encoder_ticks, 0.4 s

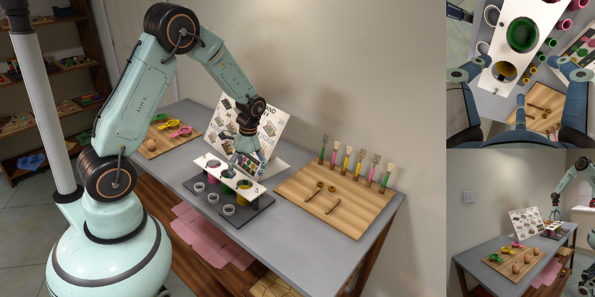R joints 10 25 113 4 40 -9, 426 -67 956, -5 4 -100, 100 -6 -5, 101, tips 0 -61 147, 50 29 147, -49 29 147. Torso joints 309. Base. Camera -199 -613 1596, 58 60 -55, 71 -70 -2
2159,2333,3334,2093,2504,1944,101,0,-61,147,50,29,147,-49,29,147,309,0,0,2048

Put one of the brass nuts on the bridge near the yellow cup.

2251,2387,3205,2102,2527,1891,72,0,-49,147,35,20,147,-33,19,147,309,0,0,2048
